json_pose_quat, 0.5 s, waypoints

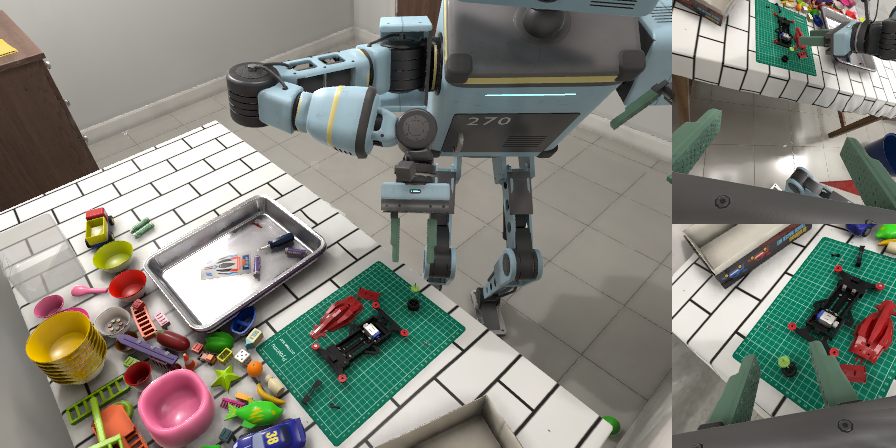R 510 -233 118, 71 -1 -70, -2 -100 0, 46. L 401 124 262, 25 -75 -61, -83 -49 27, 110. Camera 1036 -285 691, -72 -10 -69, -8 99 -6
{"right": {"position": [0.510, -0.233, 0.118], "rotation": [0.003, 0.923, -0.007, 0.385], "gripper": 0.046}, "left": {"position": [0.401, 0.124, 0.262], "rotation": [0.318, 0.808, -0.390, 0.307], "gripper": 0.110}}

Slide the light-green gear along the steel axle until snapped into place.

{"right": {"position": [0.499, -0.270, 0.195], "rotation": [-0.040, 0.911, 0.091, 0.401], "gripper": 0.077}}
